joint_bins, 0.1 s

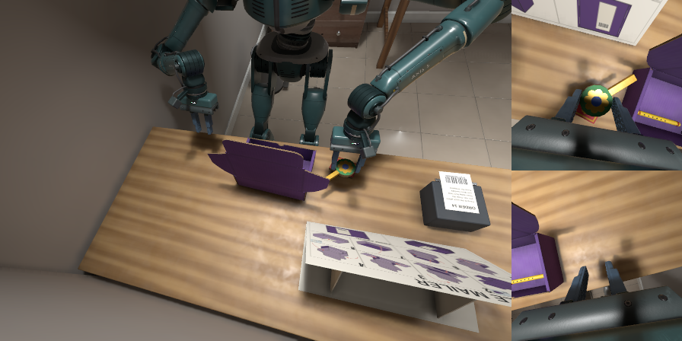R joints 47 37 -45 115 47 -105 54, 473 -181 135, 33 0 -94, -3 -100 -1, 32. L joints 107 52 -124 103 84 -59 55, 509 276 112, 26 1 -97, 5 -100 0, 55. Torso joints 417. Base. Camera 871 192 726, -42 -24 -88, -27 95 -13

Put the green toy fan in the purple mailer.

128 128 128 128 128 128 128 75 124 116 133 126 128 127 134 119 128 128 128 128
